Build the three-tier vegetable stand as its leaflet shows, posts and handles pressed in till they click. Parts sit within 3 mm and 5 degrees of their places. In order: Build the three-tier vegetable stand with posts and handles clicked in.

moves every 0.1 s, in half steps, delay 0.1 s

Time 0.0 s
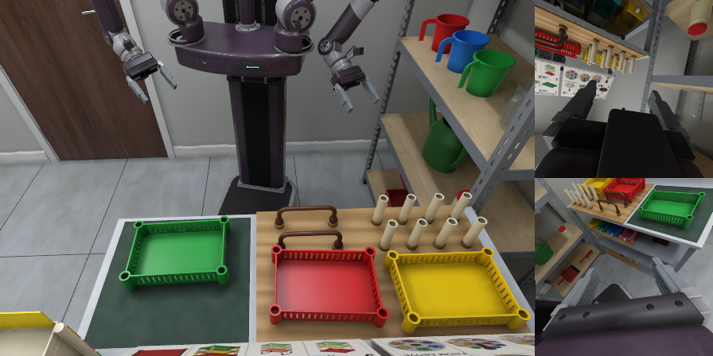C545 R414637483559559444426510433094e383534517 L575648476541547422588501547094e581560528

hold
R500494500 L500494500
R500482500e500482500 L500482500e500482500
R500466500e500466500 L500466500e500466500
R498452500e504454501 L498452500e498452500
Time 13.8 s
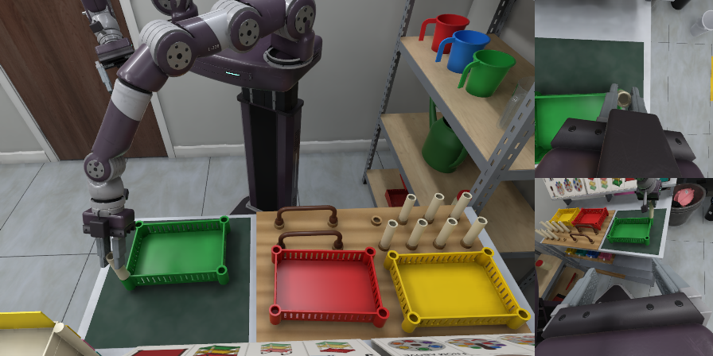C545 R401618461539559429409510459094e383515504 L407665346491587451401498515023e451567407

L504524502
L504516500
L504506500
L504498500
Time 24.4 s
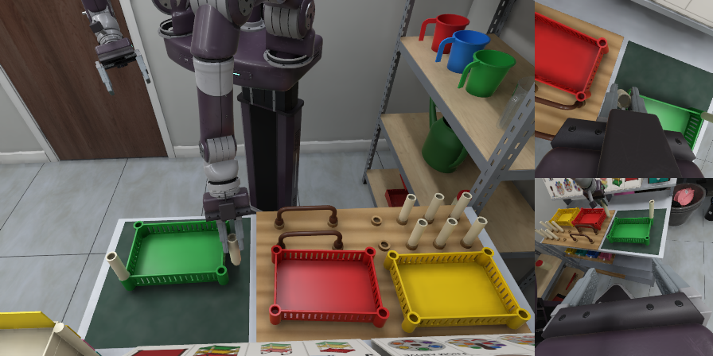C545 R402618461538559429409510459094e383515504 L474657350507588453401499484023e480540396

L473498493
hold
L500498500
hold
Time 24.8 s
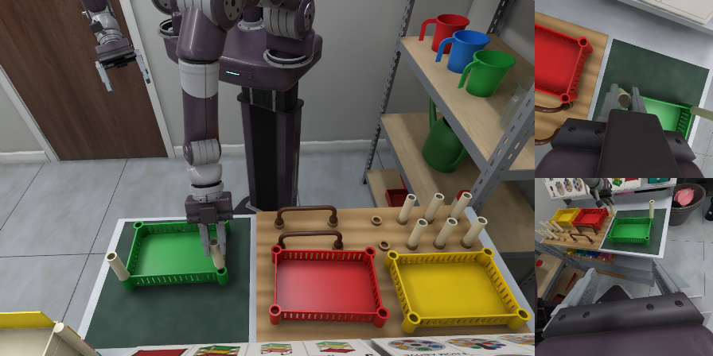C545 R401618461539559429409510459094e383515504 L467658348504588452401498488023e476542397

L502500502
L502504502
L504510500
L504514500
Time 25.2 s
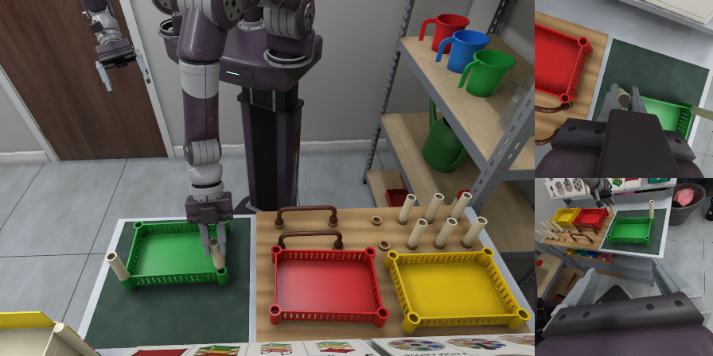C545 R401618461539559429409510459094e383515504 L467658348504588452401498488023e476542397

L502516500
L502518502
L502520502
L502520502
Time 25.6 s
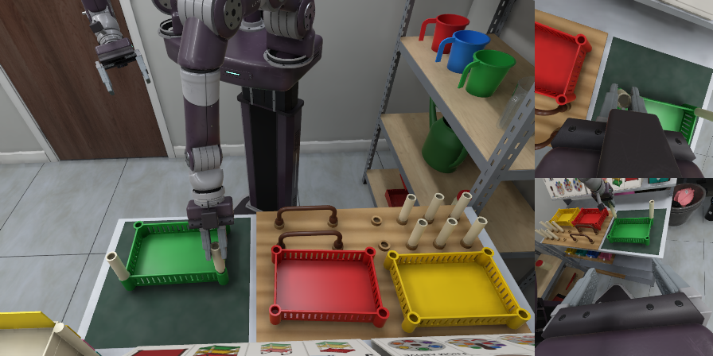C545 R402618461539559429409510459094e383515504 L467662348504588452401498488023e476545396

L500520500500500502500
L500520500
L502520502
L502522502
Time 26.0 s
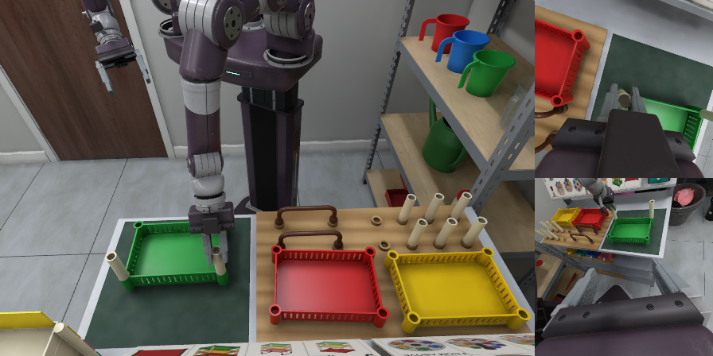C545 R402618461539559429409510459094e383515504 L467666348504588453401498488023e475549395

L502524502
L502518502
L502508502
L502500502
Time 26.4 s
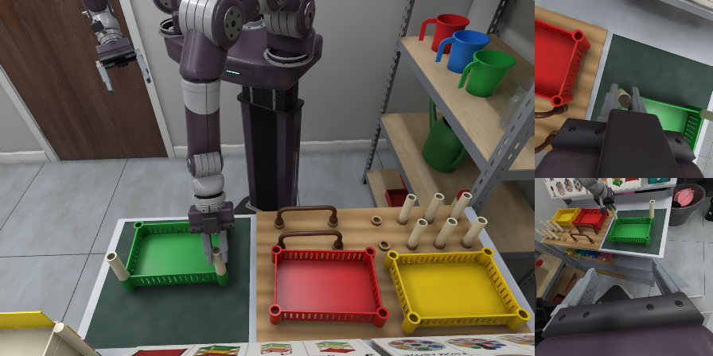C545 R402618462539558429409510459094e383515503 L467666348504588452401498488023e475550395

L502494502
L502492502
hold
hold
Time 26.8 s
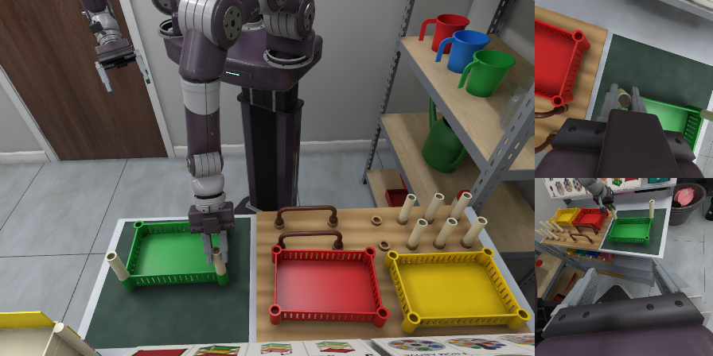C545 R401618461539559429409510459094e383515504 L467665348504588453401498488023e476549395

hold
L500498500
L500508500
L500518502
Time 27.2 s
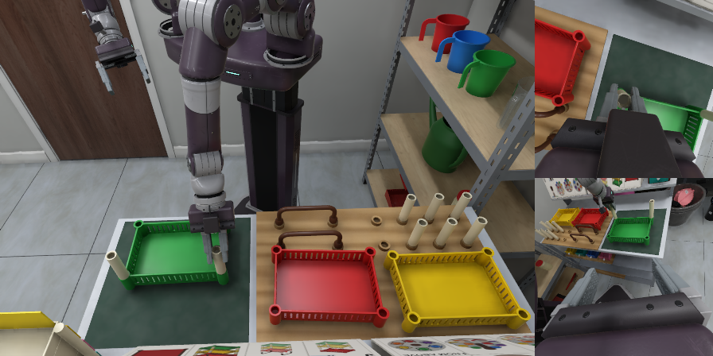C545 R401618461539559429409510459094e383515504 L467665348504588452401498488023e476548395

L500520504
L502524502
L502516502
L502506502502500502523
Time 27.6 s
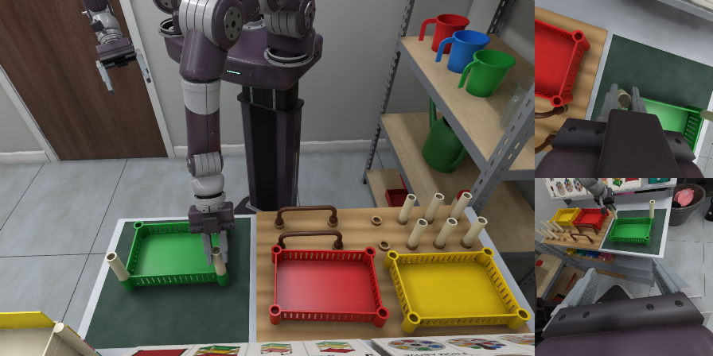C545 R402617462539558429409510459094e383515503 L467666348504587452401498488023e475550395

L502504502
L502500502
hold
hold
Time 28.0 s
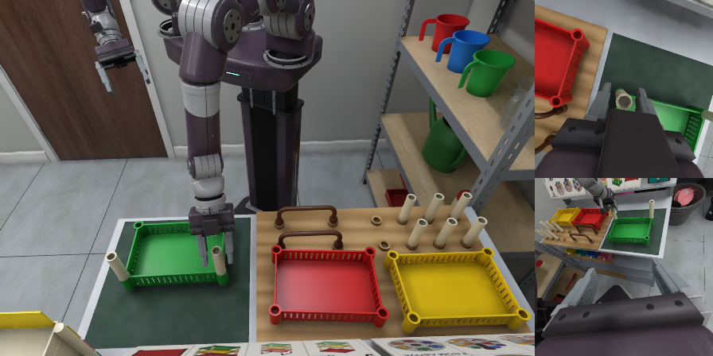C545 R401618461539559429409510459094e383515503 L467667348504588453401498488046e476550395

hold
hold
hold
hold
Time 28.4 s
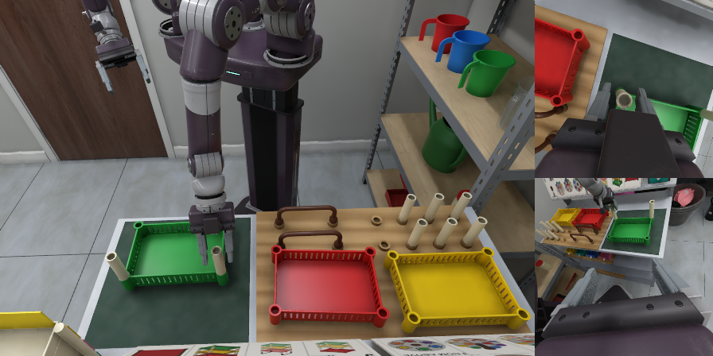C545 R402618461539559429409510459094e383515504 L467666348504588453401498488046e476549395

hold
hold
hold
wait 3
L503480512
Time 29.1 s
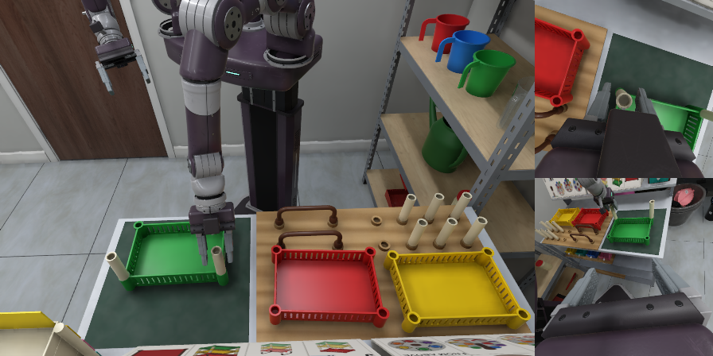C545 R401618461539559429409510459094e383515504 L467666348504588453401498488046e476549395

L507458523
L523446526500496500500
L545448523500492500500
L576466517500486500500
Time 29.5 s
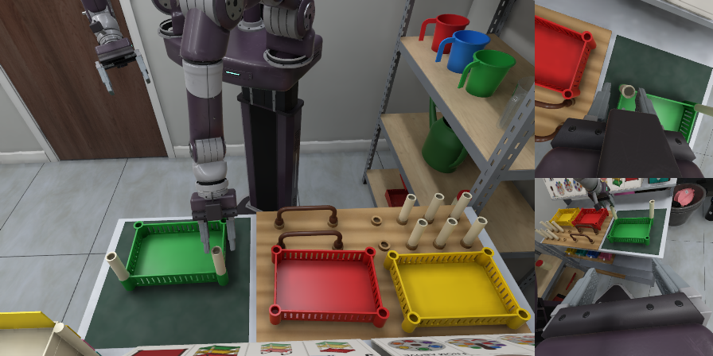C545 R401618461539558429409510459094e383515504 L470657352505588452401498486046e477542398

L604488512502480498500
L618500511502474498500
L622504512500468500500
L621504520500464500500
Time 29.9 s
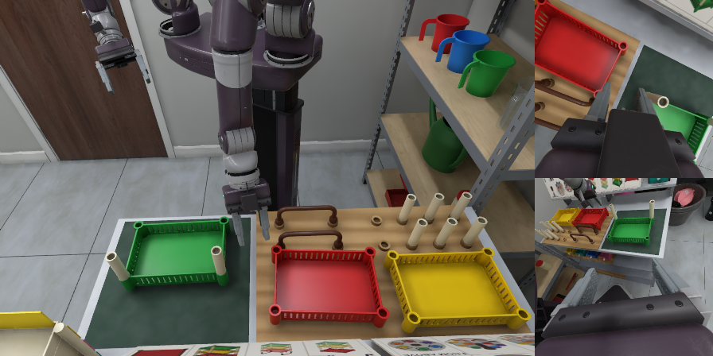C545 R402618461539559429409510459094e383515504 L491655354512588454404498471046e488536397

L620502524500462498500
L618504529500460496500
L614506531500460498500
L609504534500460498500
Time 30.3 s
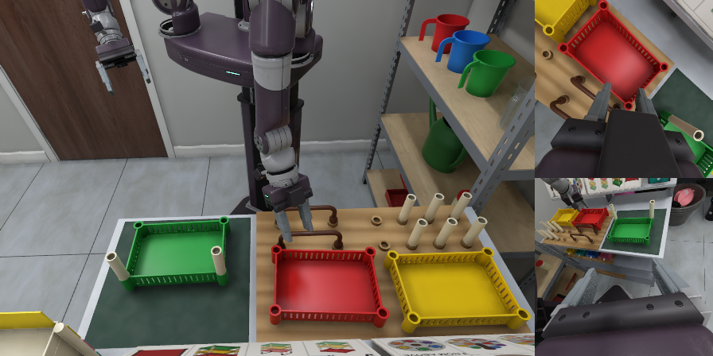C545 R402618461539559429409510459094e383515504 L514656358523588459414498449046e502537394

L607504536500460498500
L605506540502460498500
L604508544502460498500
L604510550500460498500
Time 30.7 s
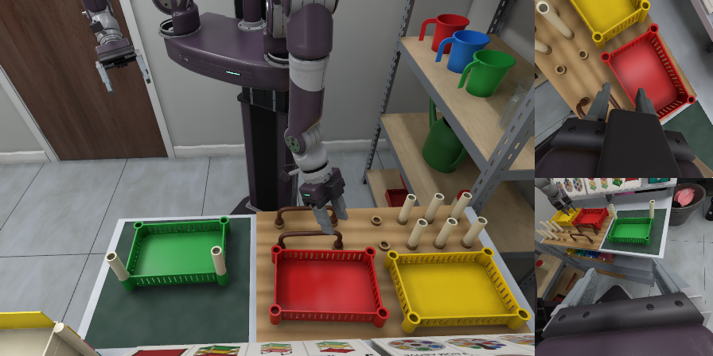C545 R402618461539559429409510459094e383515504 L539658366535588469435499424046e516538394

L607512554500460498500
L605512556500460498500
L604514561500462498500
L602516563502466498500
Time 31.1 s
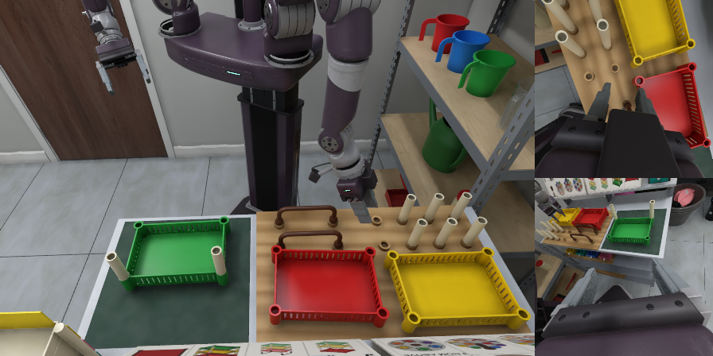C545 R402618461539559429409510459094e383515504 L561661377543588479459499409046e532540396

L598516565502470498500
L594516566500474498500
L588514564500476498500
L571512554500482498500
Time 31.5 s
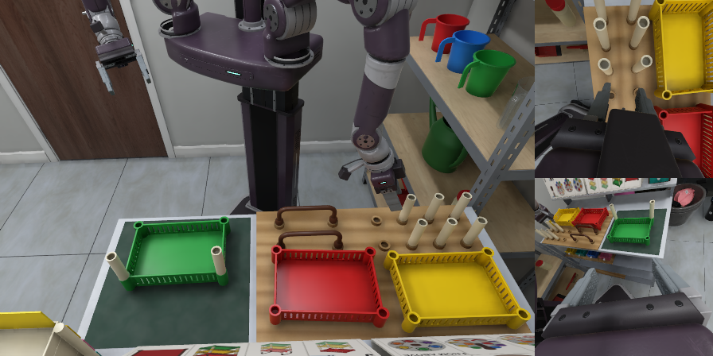C545 R402617461539559429409510459094e383515504 L582664390546588489478499402046e549544402

L547508539500490498500
L525504523502494498500
hold
hold
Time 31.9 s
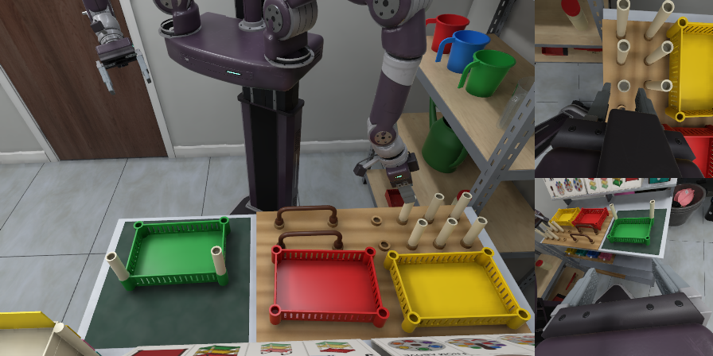C545 R402617461538559429409510459094e383515504 L591666397547588493485500401046e558546407

hold
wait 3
L498498500
hold
hold
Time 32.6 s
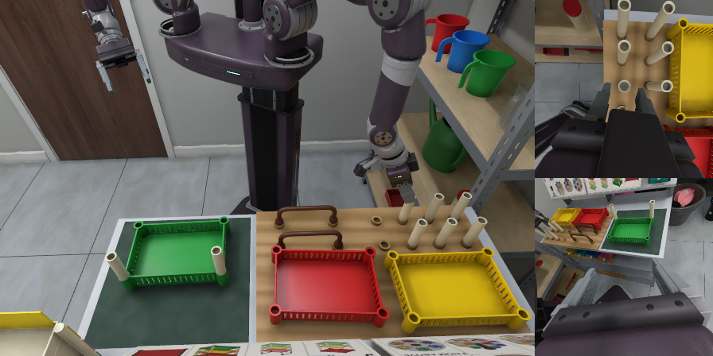C545 R402617461538559429409510459094e383515503 L591666397548588493486500401046e557547407

hold
L506510499
L512522499498502500500
L516532498
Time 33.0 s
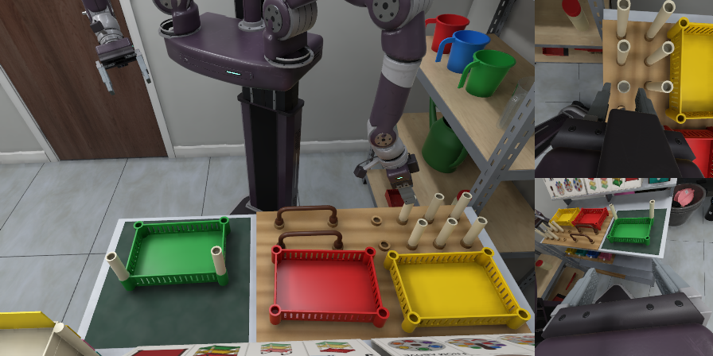C545 R402618461538559429409510459094e383515503 L592668397548588493485500401046e558547407

L520536498
L518532498
L514524498500500500460
L506514501500500500460
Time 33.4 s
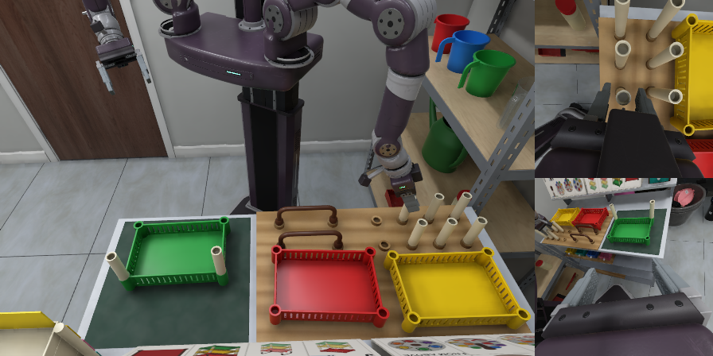C545 R402617461538559429409510459094e383515504 L596675396548588492485499401046e561555407

L500504502500500500466
hold
L500502502
L500502502500500500500
hold
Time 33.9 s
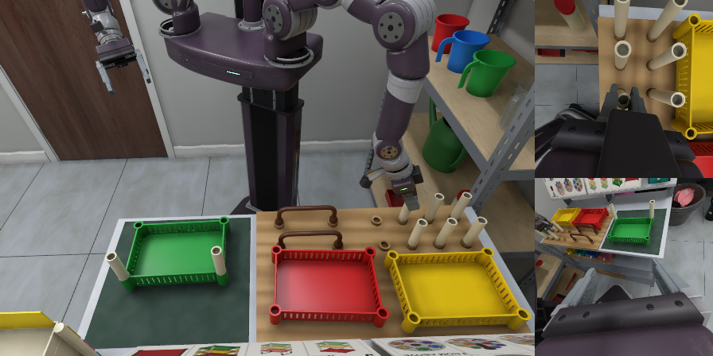C545 R402618461538559429409510459094e383515503 L596676396548588492485499401023e562557407

hold
hold
L498480500
L494458499
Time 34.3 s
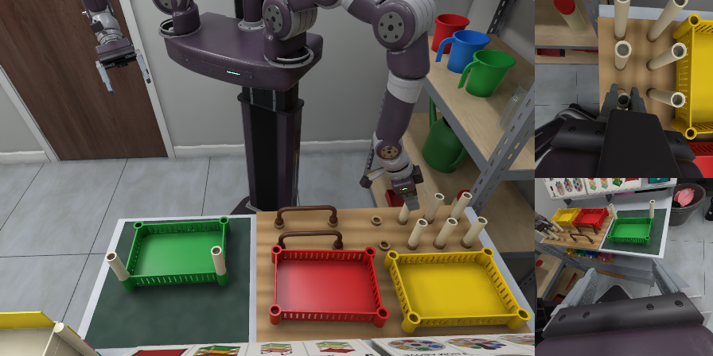C545 R402618461538559429409510459094e383515503 L596676396547588492485499401023e562557407

L483442490500502500500
L465440480500506500500
L440448465500510500500
L418462451500514500500
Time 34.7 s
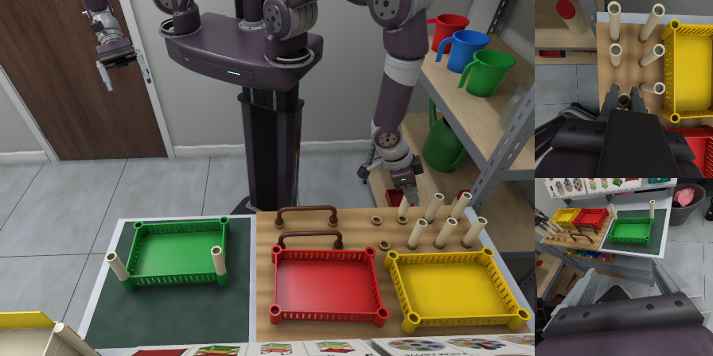C545 R402617461538559429409510459094e383515503 L591664393547588490482499402023e558546407

L407470446500518500500
L403472447500520500500
L400472449500522502500
L400472451500524502500
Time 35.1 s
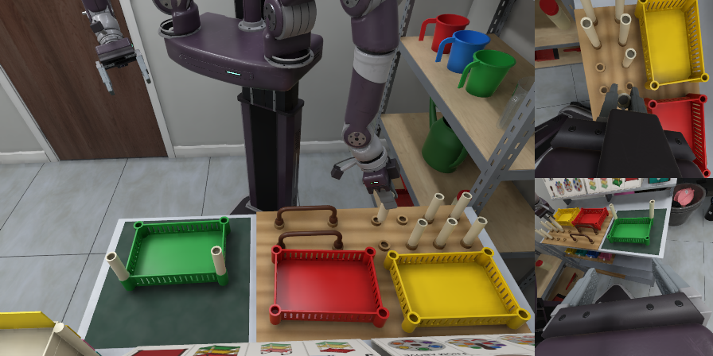C545 R402618461538559429409510459094e383515503 L571658381546587485469500405023e542539400

L398472453500526502500
L396474456500528502500
L395484460500532502500
L393492460498534500500
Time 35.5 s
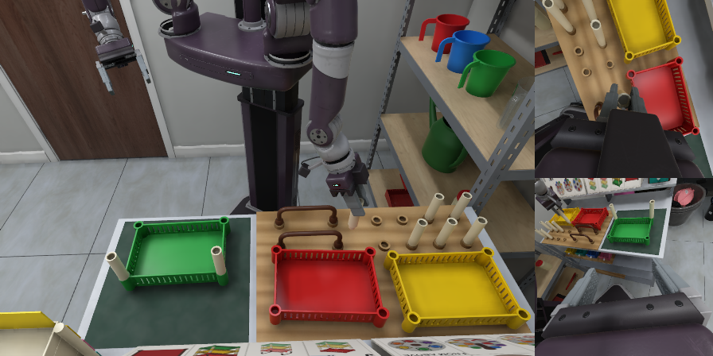C545 R402618461538559429409510459094e383515503 L549652372542588476451500413023e525534396

L389498464498536500500
L388502469500536502500
L388504473500538502500
L389504477500540502500
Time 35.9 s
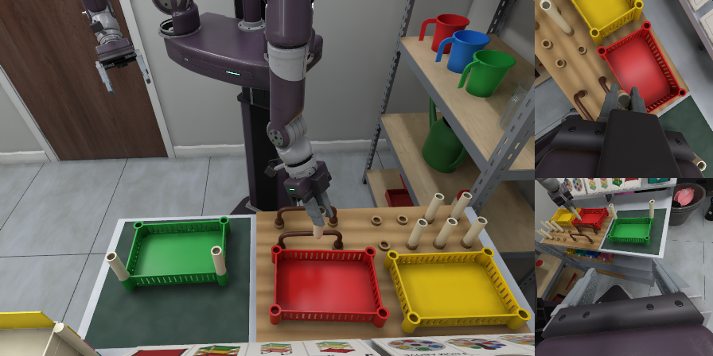C545 R402618461538559429409510459094e383515503 L525652364535587466430500428023e508533395

L389502481500540502500
L391502484498540504500
L390504491498540504500
L391504495500538502500
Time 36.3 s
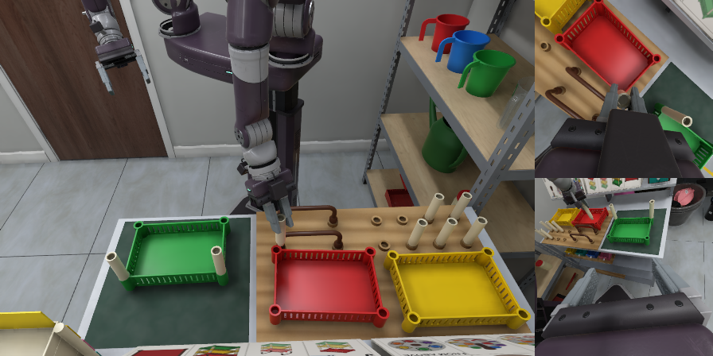C545 R402618461538559429409510459094e383515503 L502653361523588458413499451023e494534397

L391502498500538502500
L390502503500540502500
L388502509500540502500
L387502511500540502500
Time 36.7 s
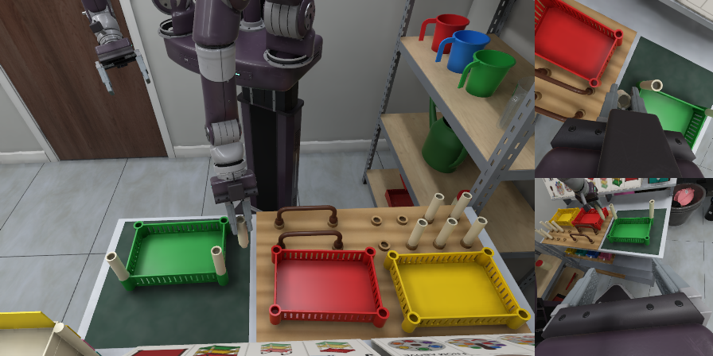C545 R401618461538559429409510459094e383515503 L478654361511588453403500477023e481536401

L385502515500538502500
L386504521500538502500
L386504525500536502500
L387504531500534502500
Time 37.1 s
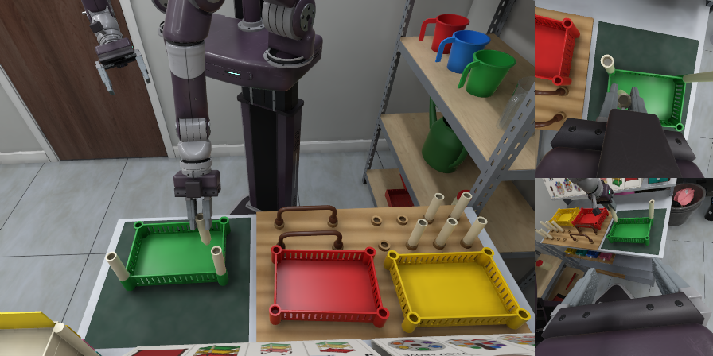C545 R401618461538559429409510459094e383515504 L454655365497588452400499504023e469537407

L387502535500532502500
L390502537500530502500
L392502541500526502500
L392502545500524502500
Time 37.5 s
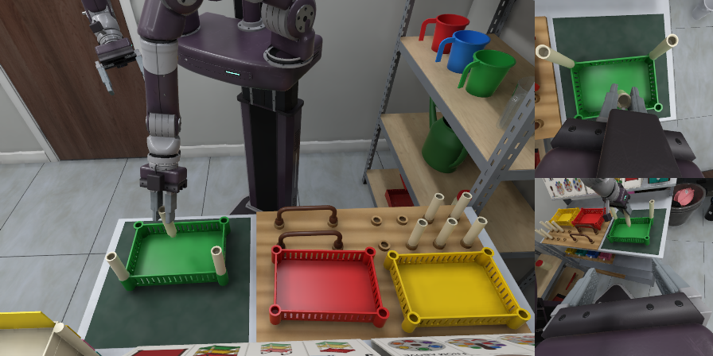C545 R401618461538559429409510459094e383515504 L430656372487588454404499526023e458540414

L399502548500522502500
L405502547500520502500
L424502539500514502500
L447500528500510502500
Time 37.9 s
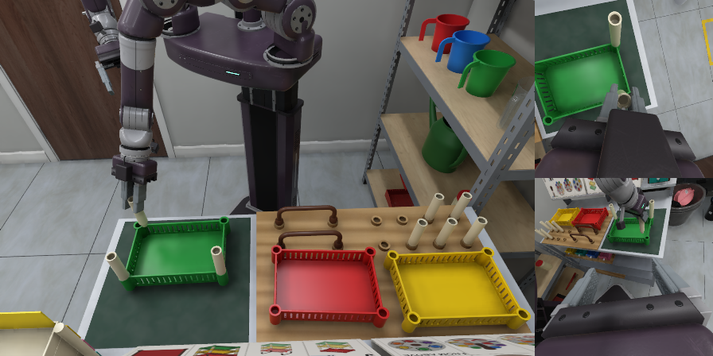C545 R401618461539559429409510459094e383515504 L409657382480588456408499540023e448543422

L474498515
hold
L502498502
hold
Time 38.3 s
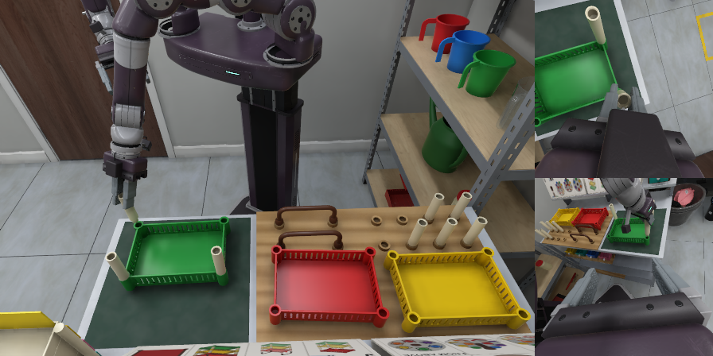C545 R401618461539559429409510459094e383515503 L404657385478588457410498543023e445545425

hold
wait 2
L506498499
hold
hold
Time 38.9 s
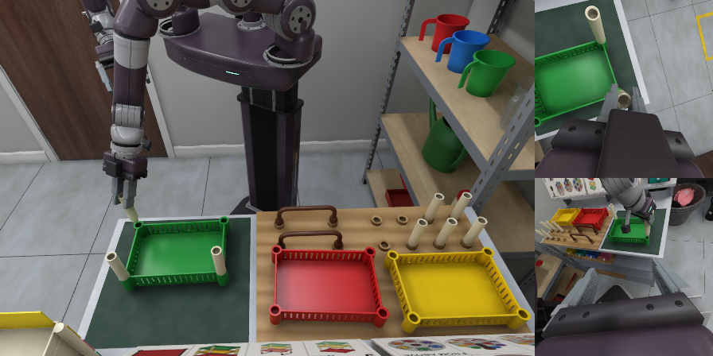C545 R401618461539558429409510459094e383515504 L404657385478588457410498543023e445545425

hold
L502506502
L504512504
L504514502
